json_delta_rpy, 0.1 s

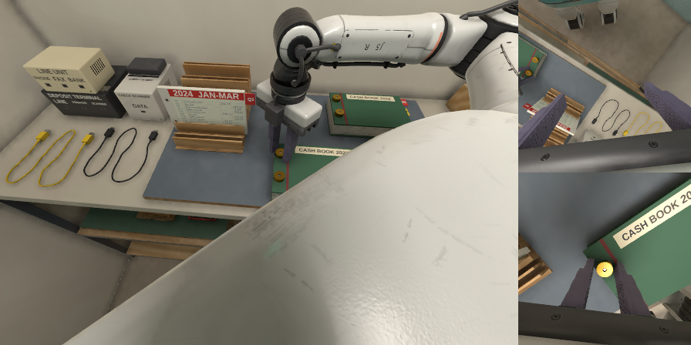R 358 -281 78, 0 0 -100, -100 -10 0, 35. L 368 63 457, 0 0 -100, 0 100 0, 128. Base. Head -37 56. Camera 127 -42 473, 45 -33 -83, -60 -80 0

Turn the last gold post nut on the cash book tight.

{"right": {"rotation": {"roll": 0.0, "pitch": 0.0, "yaw": 12.4}}}
